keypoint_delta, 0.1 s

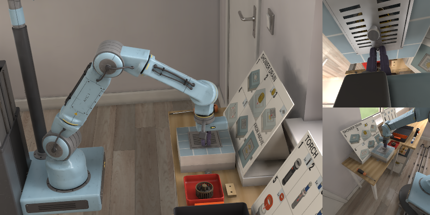R 99 988 1498, 1 100 0, 100 -1 9, 7. Base. Camera 1078, -3 49 87, 100 5 0

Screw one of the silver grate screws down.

R501501502506500510490500490 B500500500
